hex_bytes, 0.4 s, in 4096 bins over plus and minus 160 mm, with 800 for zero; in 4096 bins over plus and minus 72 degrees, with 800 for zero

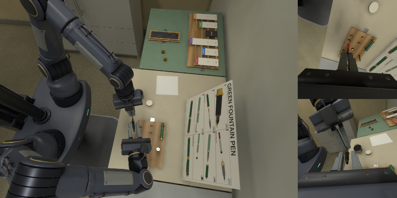R -93 693 188, -17 26 95, 95 30 9, 21. L -104 699 247, 5 96 -26, 98 0 18, 5. Base. Camera 895, -4 91 41, 100 4 0

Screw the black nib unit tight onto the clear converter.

8027FF7FF7FE7FD2F3D02800800800800800800FED800800800
